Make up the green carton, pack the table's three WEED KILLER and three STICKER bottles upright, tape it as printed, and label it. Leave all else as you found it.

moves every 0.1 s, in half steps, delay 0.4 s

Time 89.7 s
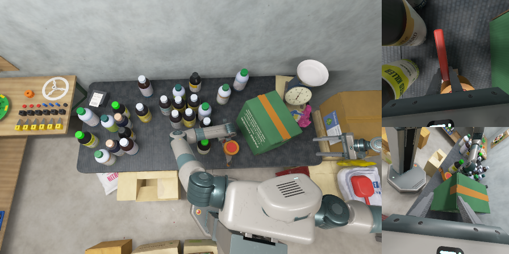C571 R665783314429569514471454584076e728714224 L552879348499600500595501532022e475789323

hold
hold
hold
hold
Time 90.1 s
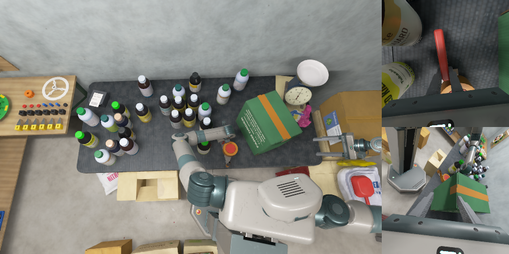C571 R665783314429569514471454584076e728714224 L552886348500600500595500532024e476790321

hold
L499452497
L502408492497504496524
L520384468491518483500
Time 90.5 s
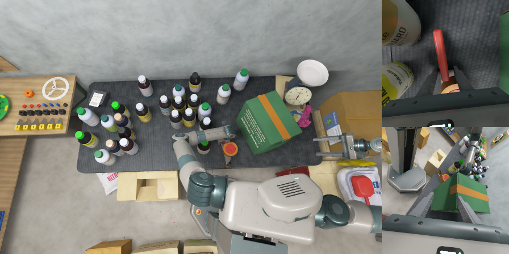C571 R665783314429569514471454584076e728714224 L552886348499600500595501532052e476790321

L537394434483534470500e451468514
L558420400477550455500
L572438380472560443500
L580442369474564433500
L582434370477562426500
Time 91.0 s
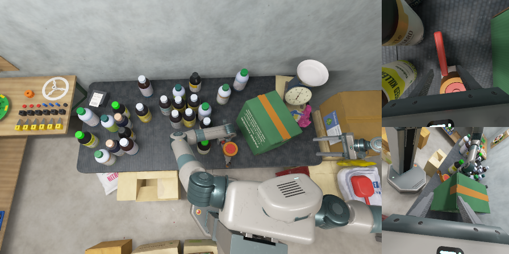C571 R665783314429569514471454584076e728714224 L553874346503600498596498528076e471787323

L584420375483558420500
L581404385491552414500
L578386397498544409500
L573370410505536404500
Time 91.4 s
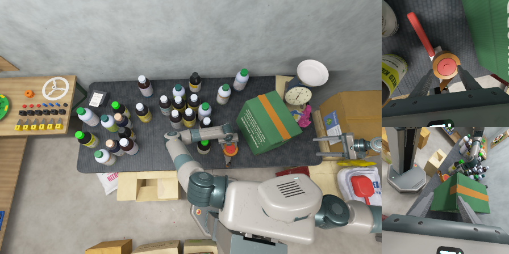C571 R665783314429569514471454584076e728714224 L564864329528594480596472500076e463786321

L565356429513526404500
L556346449521516402500
L546338475530502405500
L533334498537490409500
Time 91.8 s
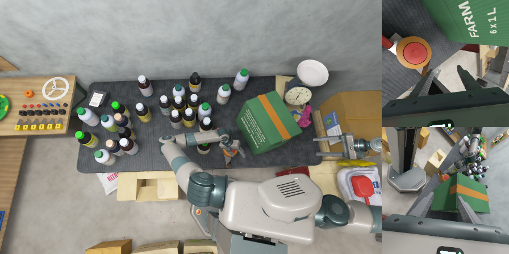C571 R665783314429569514471454584076e728714224 L577850311557573464571433479076e456787314

L518338526545474415500
L499348550551460425500
L476370576557446443500e445508389
L457394588559440460500e446498401
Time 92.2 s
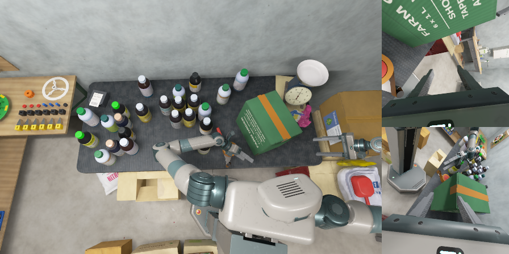C571 R665783314429569514471454584076e728714224 L586827304583541464529411465076e448789302

L460428572545450477500e458494431
L471460543e476498457
Le491502479
L494492506505494496500
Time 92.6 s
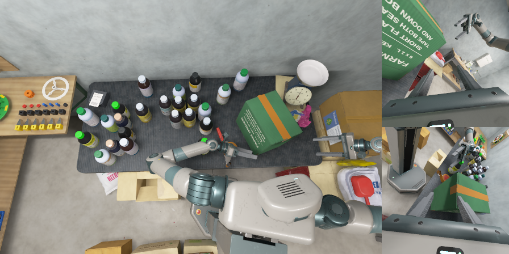C571 R665783314429569514471454584076e728714224 L586804311598513489505417444076e439791286

hold
hold
hold
hold
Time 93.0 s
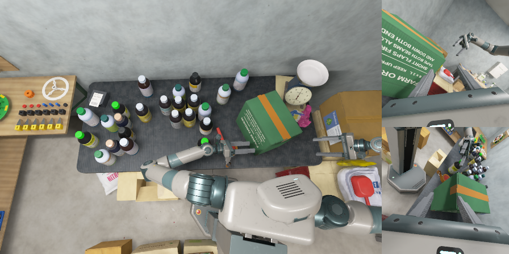C571 R665783314429569514471454584076e728714224 L582798318599507508510426433076e436791281

B500499501
B501494508
B502483522
B505470539
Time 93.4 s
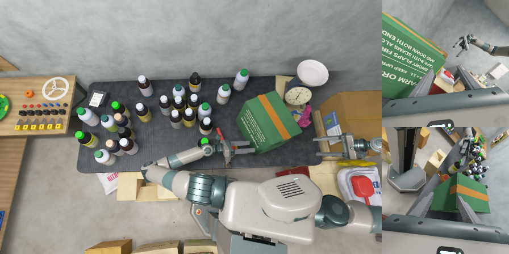C571 R665783314429569514471454584076e728714224 L582798318599506508510427433076e437791280

B507459553
B509450563
B510445570
B510443574
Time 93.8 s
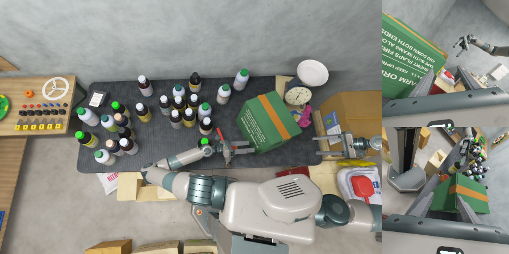C571 R665783318429570511467454582076e734714234 L581797319599505512512427433076e440791273

B510445574
B510448569
B509455559
B506464547
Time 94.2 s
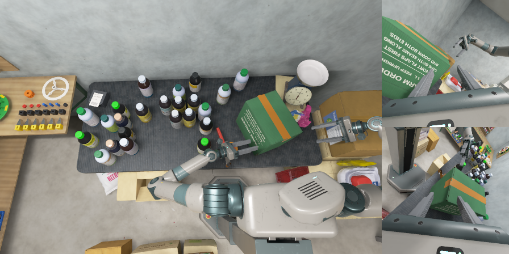C571 R669783337428569498453454575076e752714269 L587798323595506530525427437076e455791250

B504476532
B502488516
hold
hold
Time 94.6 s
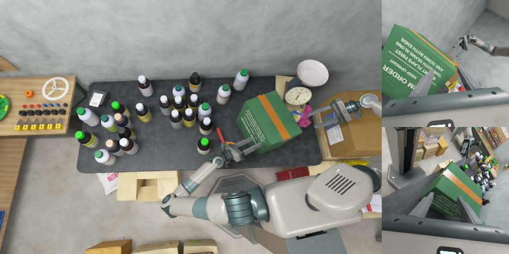C571 R667783357430569484440454565076e761714302 L589798327588506548536427442076e472791232

hold
hold
hold
hold
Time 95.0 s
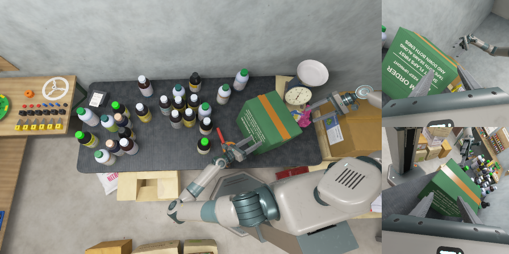C571 R666783361431569481437454562076e762714308 L589797328586506551539427444076e475791229

hold
hold
hold
R500520496495500513500 L508506498501500498500
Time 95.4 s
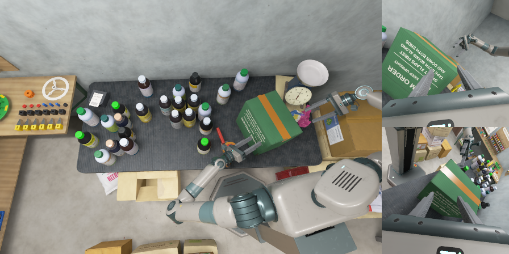C571 R666783361431569481437454562076e762714308 L589798328586506551538427444076e475791229

R503544495488500525500 L520516502503500495500
R506564494482500536500 L532522504504500493500
R506570494482500540500 L537526504505500491500
R504572493481500542500 L535526503505500491500
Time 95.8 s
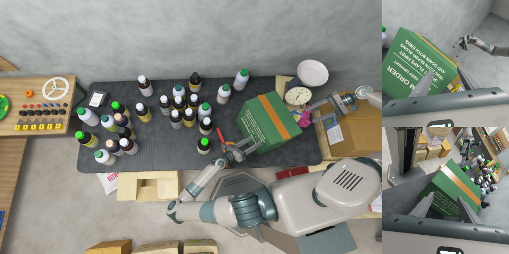C571 R666783361431569481437454562076e762714308 L589798328586506551538427444076e475791229

R500572491482502540500 L532526504504500489500
R493558492486502533500 L523522504503500490500
R489544491491502525500 L517516503502500492500
R486532492493500517500e483540522 L511512501503500495500
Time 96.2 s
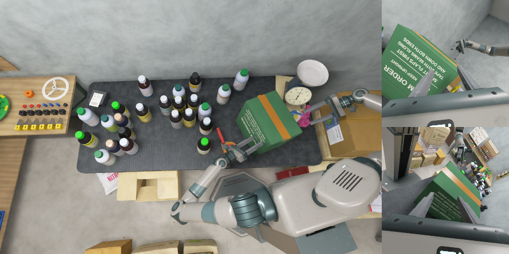C571 R666792360419554475445449566076e759718312 L594801329586502551536427442076e485798227

R485526489494500515500e486546513 L509510500503500495500
R485524489495500513500e488554505 L508510502503500495500
R487524490495500513500e489558499 L508508502503500495500
R479530488493500517500e485574494 L510510503504500493500
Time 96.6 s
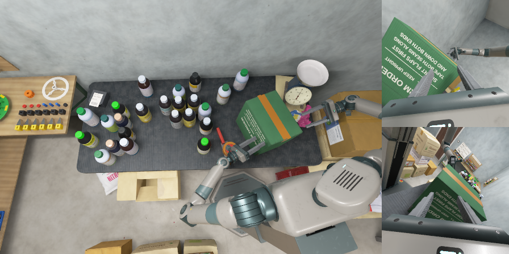C571 R666802359411536472455445571076e756725318 L598804330586497551532426441076e494804224

R467540481491500520500e478592494 L514514503502500492500
R457548478489500524500e470606492 L516518504503498490500
R455542477490502522500e472596489 L519516506
R459528479e479570488 L523510508503500495500
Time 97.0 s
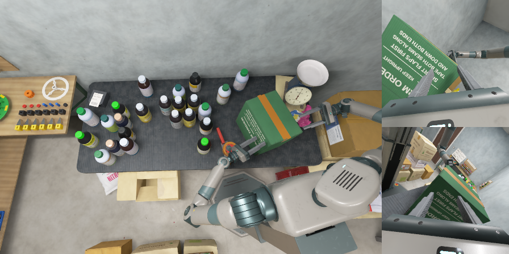C571 R664806358409529471459444572076e754733318 L599806330586494551530426440076e499807223

R465512480e489542487 L525504509
R469502482e496522491 L527500508
R474498485e498516492 L521498507
R481498489e497510496
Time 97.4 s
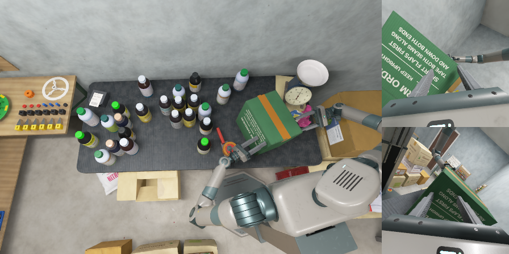C571 R658812356406517470466444575076e750748317 L602809332585489551527426439076e506810221

L514498503
hold
R479488488498498499500 L514490503498500499500
R476474489494498499500e504496497 L511474504495500497500
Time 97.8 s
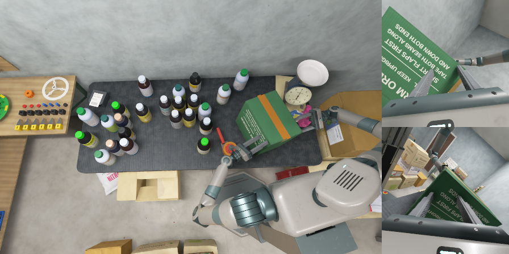C571 R655814354406515470467444576076e750750315 L604809333585488551526426438076e508811223

R475450488487498495500e510490490 L507450504488500493500
R470428488479500493500e515482485 L503428506480498491500
R466414488472500489500 L498414508471500486500
R462408490464500487500 L493410512465500485500e385442596
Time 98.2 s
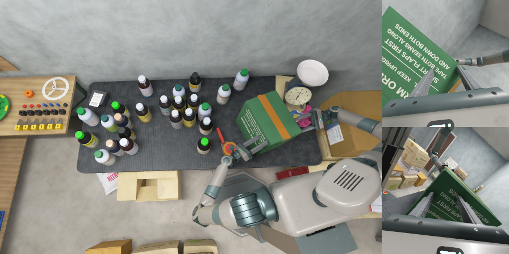C571 R655813354406515470467445577076e750750315 L604809333586489550526425439076e507810223

R459414491460500485500 L489416515461500483500e374426615
R458422493459500484500 L489424515461500480500e369406635
R457432494459500484500 L488434516461500480500e379392643
R456442493459500484500 L488444516460500482500e394388640
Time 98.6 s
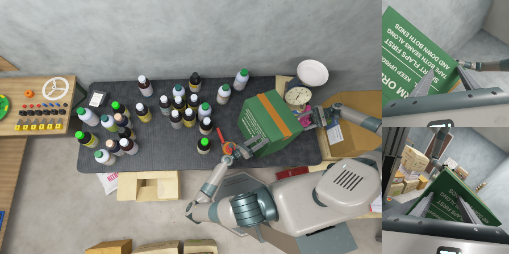C571 R654802354407517468464458583076e753745314 L603798334585491552522416450076e494805230

R455450495456502485500 L485454519458500481500e419398620
R455458495456502485500 L485464519458500481500e444416592
R455468498454502484500 L486474522456500480500e462436568
R454478500455502482500 L486484522456500480500e473450552
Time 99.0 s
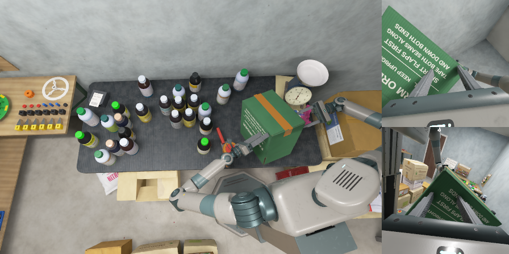C571 R650792356408518464461481590076e754740316 L599788336585495553513406470076e474789249

R456490501455502482500 L486496522456500480500e483464539
R454502500455500482500 L486508522455500482500e490476526
R456512501455500482500 L488518521455500482500e495488518
R456522501455500482500 L488530521455500482500e500496512
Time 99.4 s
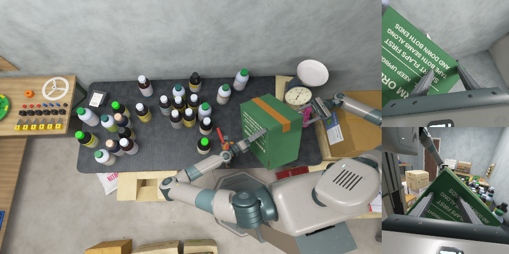C571 R647787357410518461461506592076e752740319 L595783338584499554503400493076e465778258

R457534499455502482500 L489542519455500482500e505504507
R457546499455502482500 L490552517455500482500e510512503
R458556497455502482500 L491562516455502482500e514518499
R459566495455500482500e449562529 L492572514455502482500e520526497
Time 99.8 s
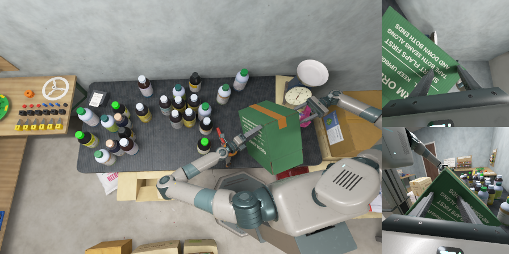C571 R643788359411517457464532588076e748744323 L591786341585503553493402517076e463775258

R460576494455500482500e445576520 L493582512455502482500e524532495
R461588492455500482500e440590512 L495594509455500482500
R462596490455500482500e436592508 L497602505455500482500
R466604488459500484500e431596505 L499610502459500484500e545552486
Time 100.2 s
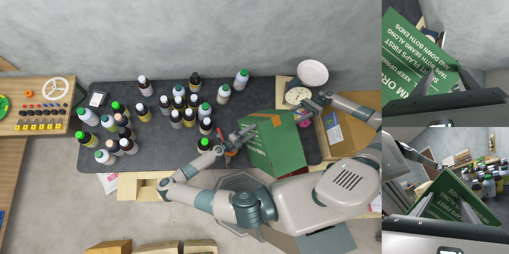C571 R640796360412515454469555578076e743750327 L587795344585507551484410540076e464777255

R468602487464500487500e431586505 L502606501464500487500e547552485
R472588484472500489500 L507592499472500489500e544548490
R476566486482500492500 L510568499482500492500
R478540486 L513540501
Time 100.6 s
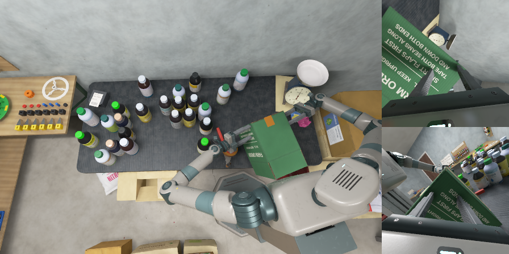C571 R637810361413512452475574562076e735762329 L584810344586511549476423559076e468783252

R484520488 L509520500
R495512493e486520497 L497512496
R508510498e491518492 L484512491499498502500
R520508505e496510495 L472506489e498502471
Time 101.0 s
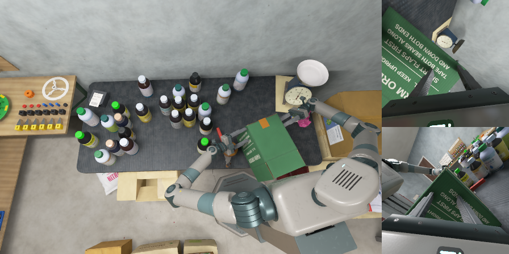C571 R636821361413509451479583553076e728771329 L583822344587512547472433569075e473789249

R529500509 L467500486e496502466
L474498485
hold
hold
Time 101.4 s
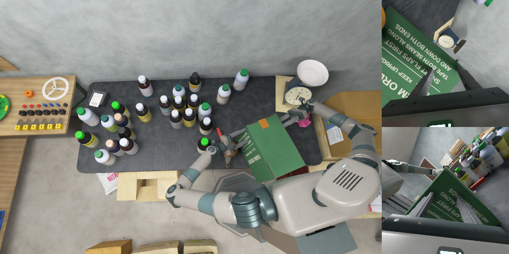C571 R636823361414509450479583552076e726773328 L582824344588513547473433569076e473789248

R503498499 L497498498
hold
hold
L499498497
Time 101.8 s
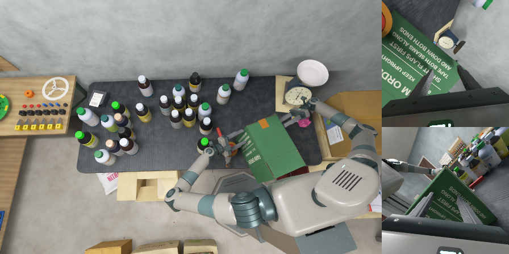C571 R639823362414510450480583552076e727773328 L579824342587513547472433569076e473789244

hold
L501498498
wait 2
R505500487515500506500 L503498486515500506500
R508502477530500512500 L508498473530500512500
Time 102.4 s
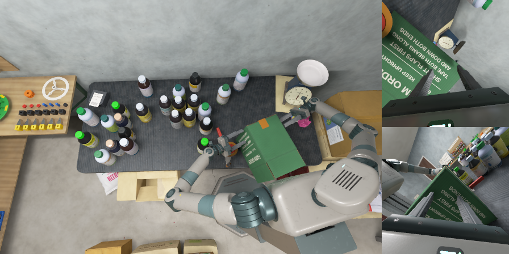C571 R640823362414510450480583552076e727772328 L578824342587513547472433569076e473789244

R514502467541500516500 L512498463543500517500
R516502463547500519500 L513496457549500518500
R517502461548500520500 L513496457549500518500
R518504464551500519500 L512498458549500518500
R516504463551500519500 L512498458549500518500
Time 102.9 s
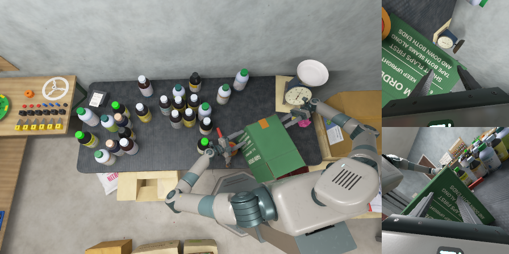C571 R641823360413512452476575561076e730772325 L579824340587512549476425561076e475791240

R518504464551500519500 L512498458551500519500
R516506463548498520500 L513500457551500519500e544524438
R516506463548498520500 L513500457551500519500
R514510462548500520500 L514504458549500518500
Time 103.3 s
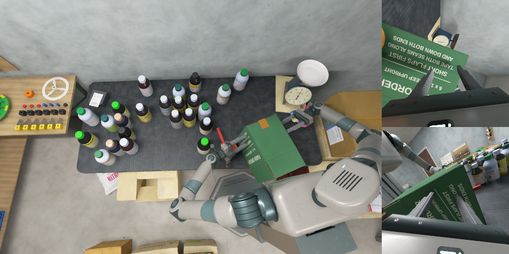C571 R643824354412515455469554578076e736771319 L581823333586507551484409539076e481796229

R514512462551500519500 L514506458548498520500
R513516461551500519500 L514510458548498520500
R514518462549500518500 L514512458548498520500
R513520461548500520500 L516516459551500519500
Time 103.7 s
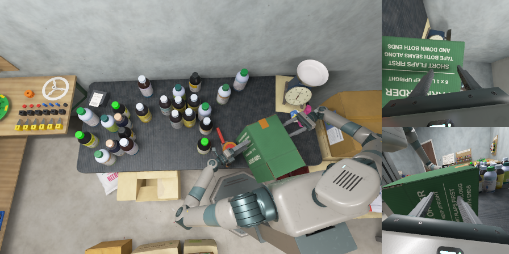C571 R646825349410517459464528589076e740770312 L583823327585502552495401513076e488800219

R512524463548500520500e513506461 L517520457551500519500
R510528462548500520500 L517524457551500519500
R510530462551500519500 L517526457549500518500
R509530459551500519500 L518526460549500518500
